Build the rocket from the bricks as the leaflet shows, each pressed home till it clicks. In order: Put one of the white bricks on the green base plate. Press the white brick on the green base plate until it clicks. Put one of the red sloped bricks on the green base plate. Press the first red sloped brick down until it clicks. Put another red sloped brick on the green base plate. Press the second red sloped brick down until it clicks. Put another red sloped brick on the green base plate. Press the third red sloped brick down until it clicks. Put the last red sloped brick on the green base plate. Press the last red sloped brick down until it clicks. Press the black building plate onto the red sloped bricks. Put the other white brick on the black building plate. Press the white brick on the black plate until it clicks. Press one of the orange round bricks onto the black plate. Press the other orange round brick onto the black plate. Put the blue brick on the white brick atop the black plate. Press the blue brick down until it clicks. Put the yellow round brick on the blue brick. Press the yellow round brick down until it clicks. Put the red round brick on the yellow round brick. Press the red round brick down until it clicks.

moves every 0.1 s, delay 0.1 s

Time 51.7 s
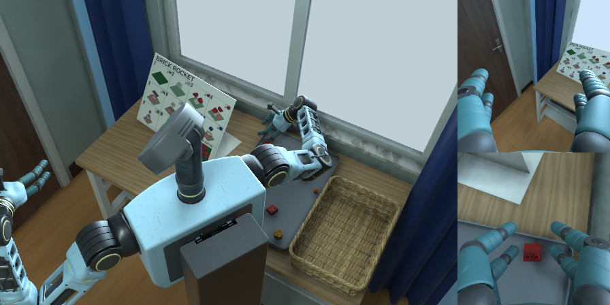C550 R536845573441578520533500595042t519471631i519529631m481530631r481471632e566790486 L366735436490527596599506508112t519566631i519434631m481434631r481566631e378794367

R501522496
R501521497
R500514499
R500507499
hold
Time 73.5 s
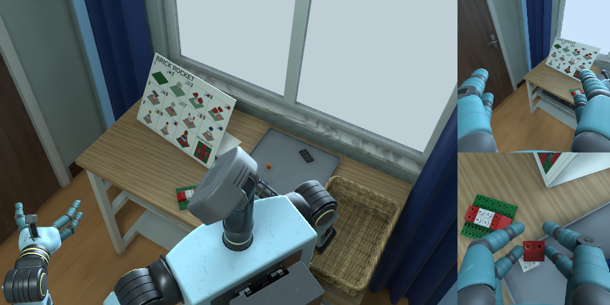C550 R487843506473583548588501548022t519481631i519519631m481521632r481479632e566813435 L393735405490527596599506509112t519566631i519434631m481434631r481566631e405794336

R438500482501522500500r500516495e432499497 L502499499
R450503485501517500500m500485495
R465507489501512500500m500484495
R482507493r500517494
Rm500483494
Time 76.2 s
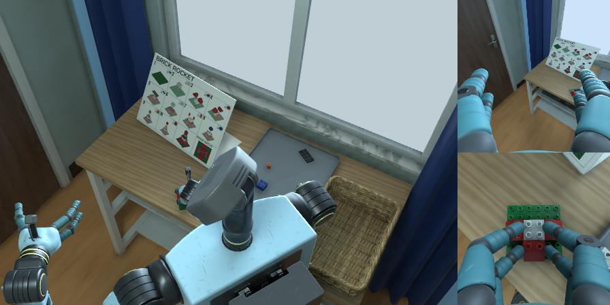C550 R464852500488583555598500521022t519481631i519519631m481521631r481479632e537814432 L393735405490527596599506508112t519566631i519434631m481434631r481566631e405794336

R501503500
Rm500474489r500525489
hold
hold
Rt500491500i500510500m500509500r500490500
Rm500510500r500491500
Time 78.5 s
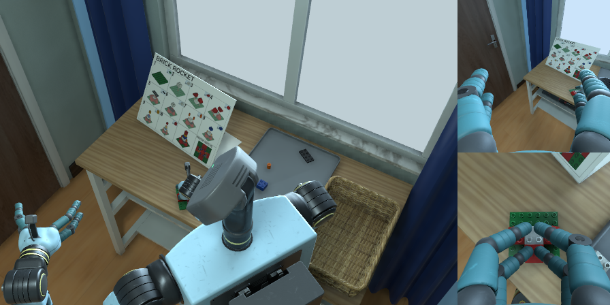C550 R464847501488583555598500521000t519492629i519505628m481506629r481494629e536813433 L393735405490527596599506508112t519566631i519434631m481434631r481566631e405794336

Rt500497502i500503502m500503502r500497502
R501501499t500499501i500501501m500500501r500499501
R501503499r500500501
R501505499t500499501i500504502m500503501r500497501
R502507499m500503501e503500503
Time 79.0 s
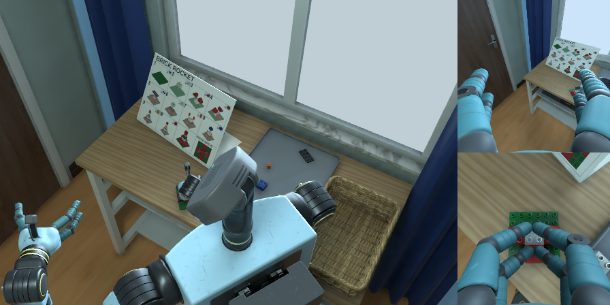C550 R464848501488583555598500521000t519491630i519506629m481507630r481492630e536813433 L393735405490527596599506508112t519566631i519434631m481434631r481566631e405794336

R502508498
R502509498m500503501r500497501
R502510497m500504502r500497502
Ri500501500r500496502
R502507498m500505503
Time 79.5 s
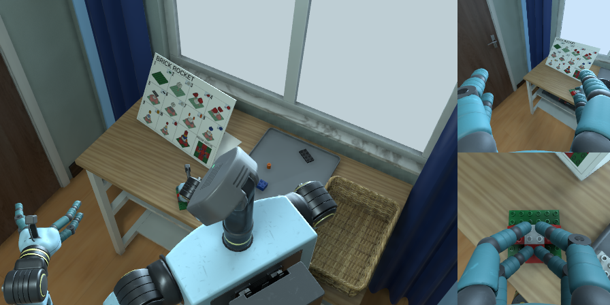C550 R464849501488582555598500521004t519490631i519509631m481508630r481492630e537813433 L393735405490527596599506508112t519566631i519434631m481434631r481566631e405794336

R502503499r500495503
R502498500m500506503
Rr500494503
R501498500m500507503
hold
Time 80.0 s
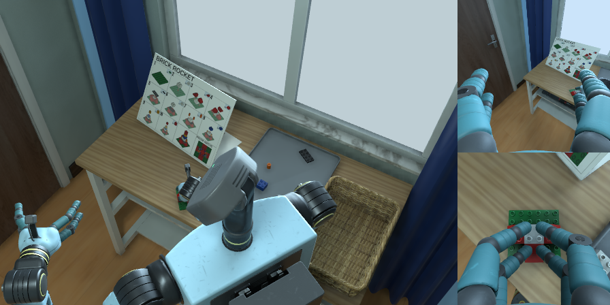C550 R464849501488583555598500521004t519490631i519510631m481511632r481489632e537813433 L393735405490527596599506508112t519566631i519434631m481434631r481566631e405794336

Rm500504501r500499500 L502499499
Rm500499499r500502499
Rm500496498
Rr500503499
R501499500r500502499
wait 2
R504488500500499500500t500488500i500512500m500511500r500488500
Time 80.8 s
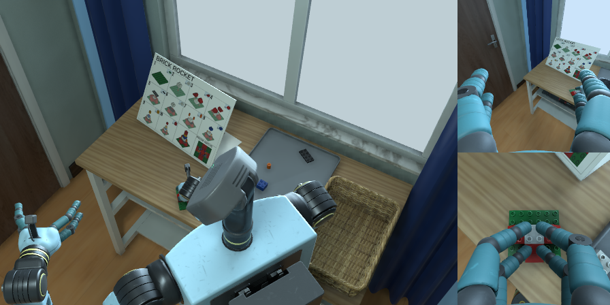C550 R464849501488583555598500521004t519490631i519510631m481511631r481490631e537813433 L393735405490527596599506508112t519566631i519434631m481434631r481566631e405794336

R509478499t500481500i500519500m500518500r500481500
R527476496500496500500m500517500
R545483494500494500500
R561493493500491500500e558507489
R567498493499491500500e566503488
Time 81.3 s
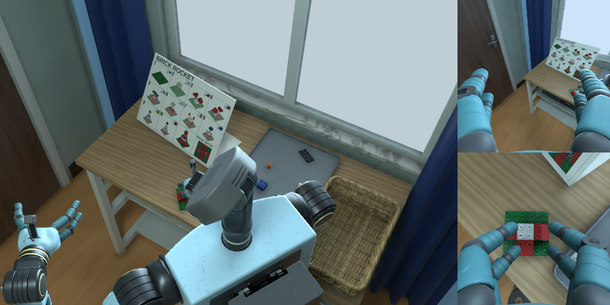C550 R471842500486583554597500525040t519472631i519527631m481527631r481473631e543815432 L392735405491527596599506508112t519566631i519434631m481434631r481566631e405794336

R569501493499490500500
R568502494500490499500
R568502496500490499500
R568502497500490499500e569477484
R569502498500490500500e568470483
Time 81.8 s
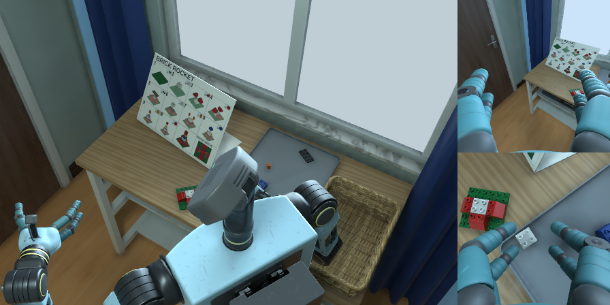C550 R499842497478583551592501539042t519471631i519529631m481529631r481471631e572813425 L393735405491527596599506508112t519566631i519434631m481434631r481566631e405794336

R568502496500490500500e565463481
R566502491500491500500e559459475
R560503485500492499500e550457471
R547506484500494499500e536463473
R533509486500496499500
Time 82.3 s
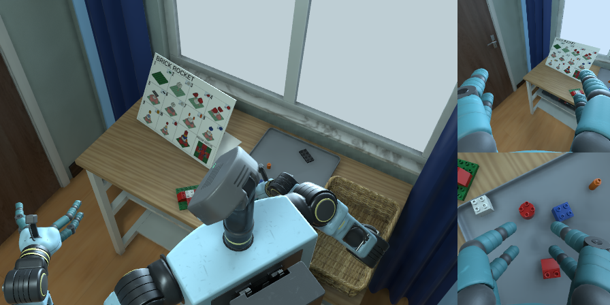C550 R528843494470583548586501552042t519471631i519529631m481529631r481471631e599798415 L393735405490527596599506508112t519566631i519434631m481434631r481566631e405794336

R518509492
hold
R502502499
hold
hold
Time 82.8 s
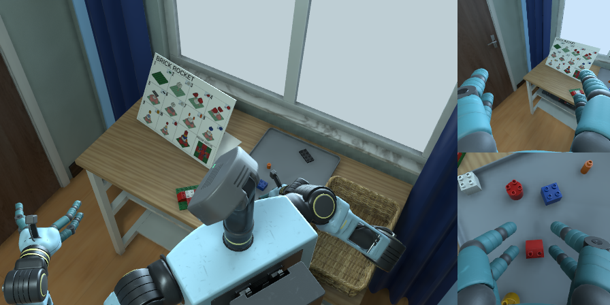C550 R536846491469583546584500555042t519471631i519529631m481529631r481471631e605791410 L393735405490527596599506508112t519566631i519434631m481434631r481566631e405794336

hold
hold
hold
R500501500
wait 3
R500506500500497500500
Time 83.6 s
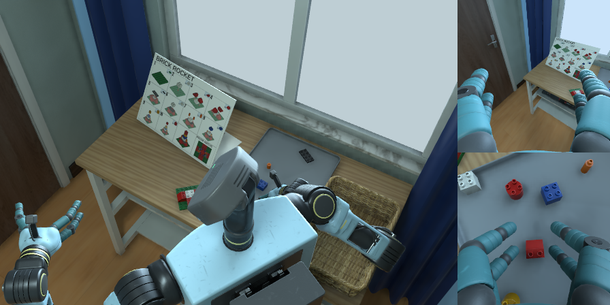C550 R536846491470583546584500555042t519471631i519529631m481529631r481471631e605791410 L393735405490527596599506508112t519566631i519434631m481434631r481566631e405794336

R500514501501494500500
R500521501501494500500
R501522500
R501516500500498501500
hold
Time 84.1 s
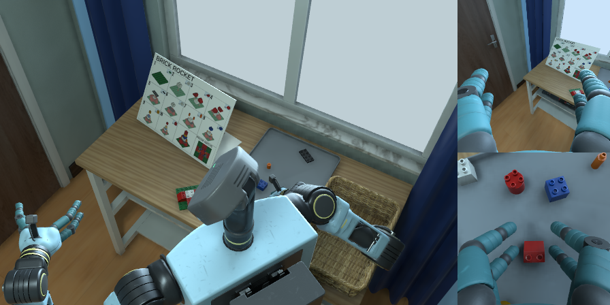C550 R536852491467583545580500559042t519471631i519529631m481529631r481471631e605791411 L393735405490527596599506508112t519566631i519434631m481434631r481566631e405794336

hold
hold
Rt500506500i500494500m500495500r500506500
Rt500510500i500490500r500510500
Rt500505500i500495500m500494500r500505500
Rt500505500i500495500m500494500r500505500
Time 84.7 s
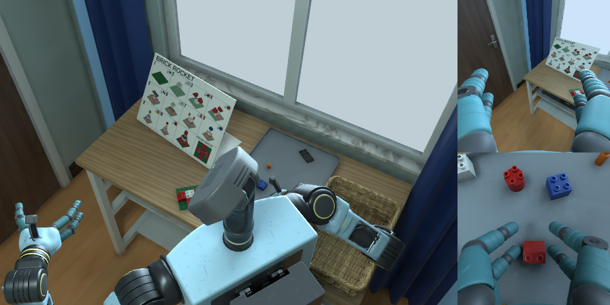C550 R536854491466583545580500560034t519475631i519525631m481526631r481475631e605791411 L393735405490527596599506508112t519566631i519434631m481434631r481566631e405794336

Rt500503500i500497500m500494500r500503500
Rt500504499i500495499m500495499r500505499
Rt500507497i500488496m500488496r500513496
Rt500511495i500482493m500481492r500521492
Rt500508497i500487495m500483494r500518494
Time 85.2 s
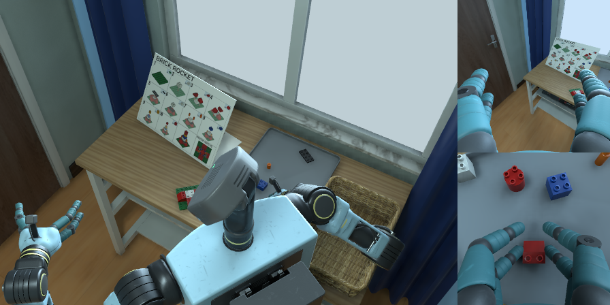C550 R536854491466583545580500560019t519482630i519517630m481522631r481478631e605791411 L393735405490527596599506508112t519566631i519434631m481434631r481566631e405794336

Rt500503500i500495498m500486495r500516495
Rt500492504i500512505m500497500r500503500
hold
Rm500496500r500504500
Rm500495500
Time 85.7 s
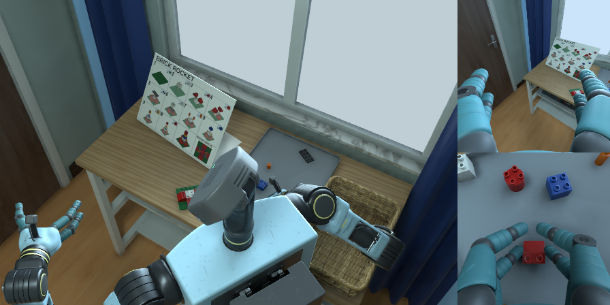C550 R536854491466583545580500560013t519484630i519513629m481522631r481478632e605791411 L393735405490527596599506508112t519566631i519434631m481434631r481566631e405794336

R500498500t500499500m500494499r500506499
R500490503m500493499
R497480507i500501500r500507498
R484473513500503500500m500492498e495508518
R468474518500505499500r500508498
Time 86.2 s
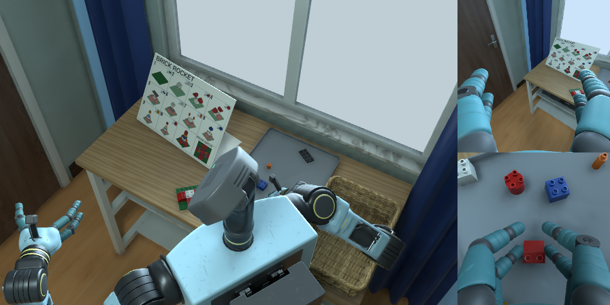C550 R536851492466583545580501560021t519481631i519518631m481522632r481478632e605791412 L393735405490527596599506508112t519566631i519434631m481434631r481566631e405794336

R453481519500508500500m500491497
R444490517500509500500r500509498
R439496515500510500500m500490497r500509497
R438497513500510500500r500510497
R438497513500510501500m500490497r500511497
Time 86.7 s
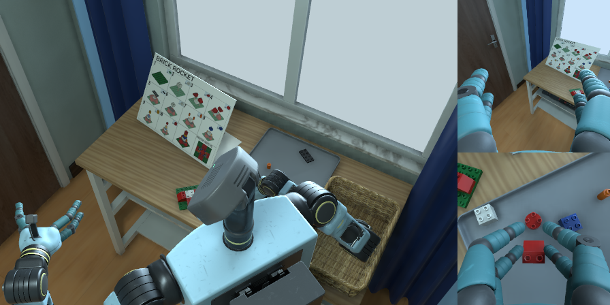C550 R517844499472583548586500551021t519481631i519519631m481521632r481478632e591805424 L393735405490527596599506508112t519566631i519434631m481434631r481566631e405794336

R438498514501510501500m500489497
R438498515501510501500m500489496r500512496e435515523
R438498516501510500500m500488496
R439498517500510500500r500513496
R440499517500509501500
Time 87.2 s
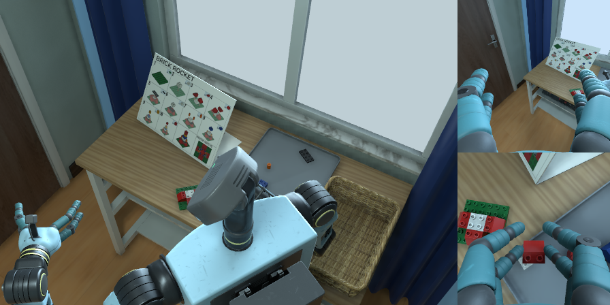C550 R490844506480583552593500537021t519481631i519519631m481521632r481478632e562814434 L393735405490527596599506509112t519566631i519434631m481434631r481566631e405794336

R442499517500509501500m500487496r500513496
R445500516501509501500r500514496
R456504512501507501500m500486495
R470508508500505501500r500515495
R485508504m500485495
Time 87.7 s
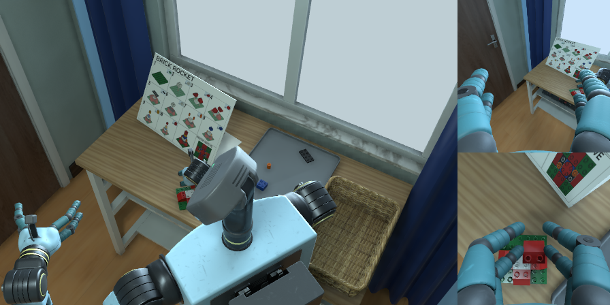C550 R465843514487583555597499523021t519481631i519519631m481521632r481479632e535810442 L393735405490527596599506509112t519566631i519434631m481434631r481566631e405794336

hold
Rm500485495r500516495
Rm500484494r500516494
Rr500517494
hold
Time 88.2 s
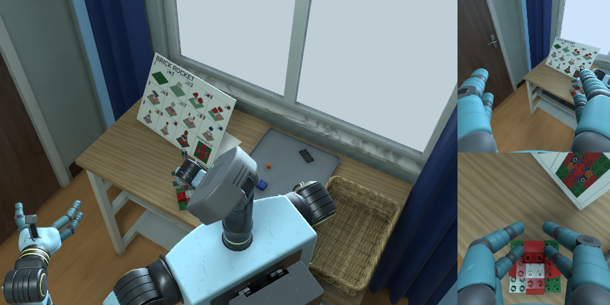C550 R461845515488583555598500521021t519481631i519519631m481521631r481479632e531809443 L393735405490527596599506508112t519566631i519434631m481434631r481566631e405794336

Rm500483494r500518494
R502500500
Rm500482494
Rr500519493
R502500499
Rm500481494
Rr500520493
Rm500480493
R501500501
R501502502r500521492
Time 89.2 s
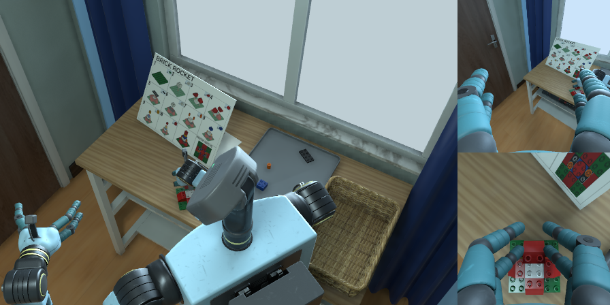C550 R461846515488583555598500521021t519481631i519519631m481521632r481479632e532809443 L393735405490527596599506508112t519566631i519434631m481434631r481566631e405794336

R501506502m500479492
R501511501e503500503
R502513500m500478492r500522492
R502513499
R502510499r500523491
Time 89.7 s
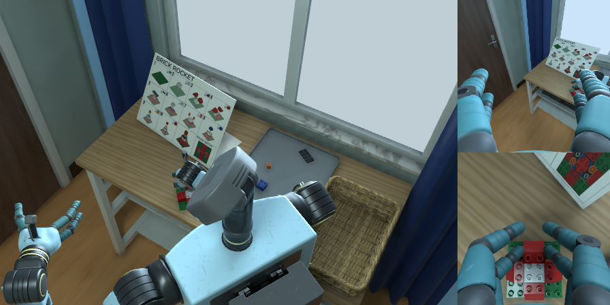C550 R461849515488583555598500521021t519481631i519519631m481521632r481479631e532809444 L393735405490527596599506508112t519566631i519434631m481434631r481566631e405794336

R502507498500499500500m500477491
R501505498
R501504499
R501503499m500476491r500524491
Rr500524490
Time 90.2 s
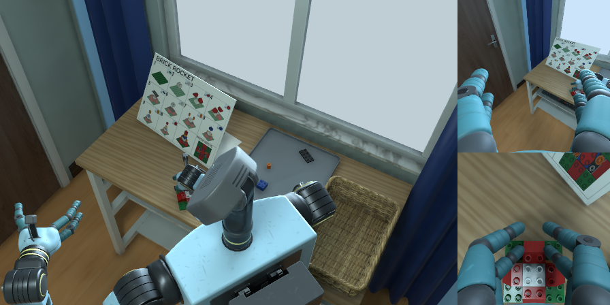C550 R461853515488583554598500522021t519481631i519519631m481521632r481479631e532809443 L393735405490527596599506508112t519566631i519434631m481434631r481566631e405794336

R502501500
Rm500475490r500525490
hold
hold
Rt500490500i500509500m500510500r500491500
hold
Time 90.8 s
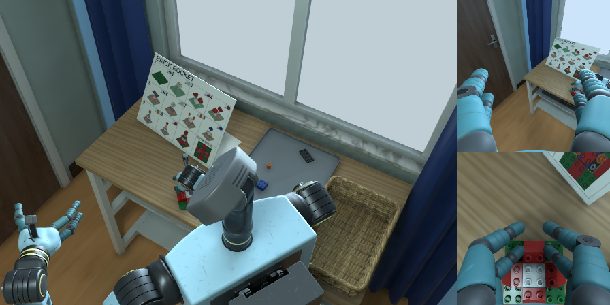C550 R461853515487583554598500522022t519481631i519519631m481521632r481479631e533809443 L393735405490527596599506508112t519566631i519434631m481434631r481566631e405794336

Ri500508500
Rm500507500r500491499
R501499499m500501500r500498500
Rm500499500
Rm500498500r500503500
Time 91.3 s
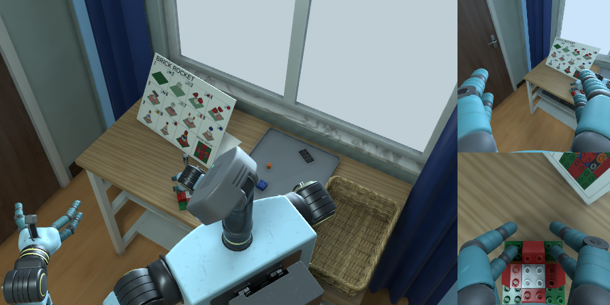C550 R461853515488583554598500522040t519471631i519528631m481531631r481469631e533809443 L393735405490527596599506508112t519566631i519434631m481434631r481566631e405794336

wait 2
R502488496t500512500i500488500m500488500r500512500
R503479492m500487500r500512500
R503479493t500512500i500488500m500487500r500512500
Rt500508500i500492500m500491499r500509500
Rt500507498i500490497m500489496r500510497
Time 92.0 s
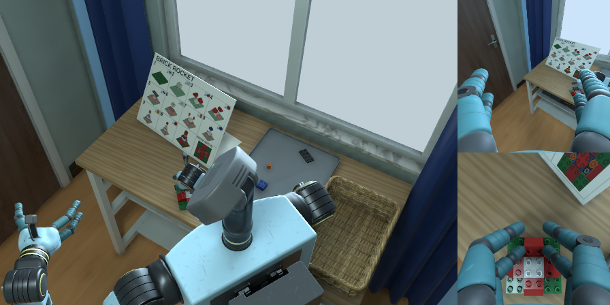C550 R462848513487583555597500522019t519483631i519518631m481518632r481482631e533810442 L393735405490527596599506508112t519566631i519434631m481434631r481566631e405794336

Rt500504500i500495500m500495500r500504500
Rt500506498i500491497m500491497r500509497
R501500499t500513495i500481491m500481491r500519491
Rt500502500i500496499m500496499r500504499
Rt500507497i500489495m500489495r500511495
